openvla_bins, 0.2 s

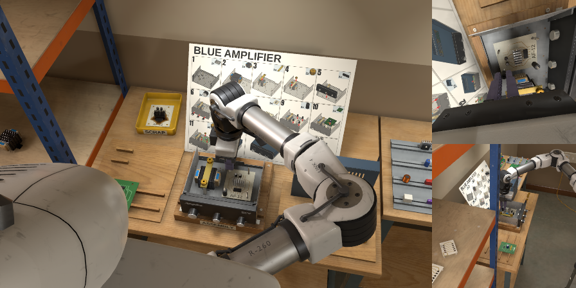R 36 46 1096, 4 63 78, -20 77 -61, 11. Base. Camera 961, -4 -63 -77

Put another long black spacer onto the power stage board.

128 130 131 128 128 128 16 128 128 128
